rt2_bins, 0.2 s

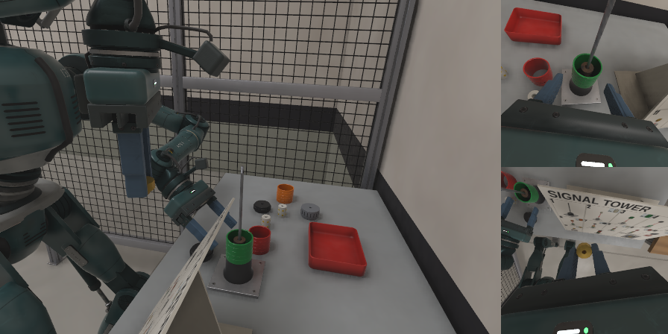R 484 -245 1084, 0 0 -100, 37 -93 -1, 27. L 514 -13 863, 79 -18 -58, -22 -98 0, 78. Base. Camera 657 -506 1217, -16 92 -36, 98 19 5

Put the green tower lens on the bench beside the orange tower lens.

0 128 128 128 128 128 128 255 148 123 121 128 128 128 74 128 128 128
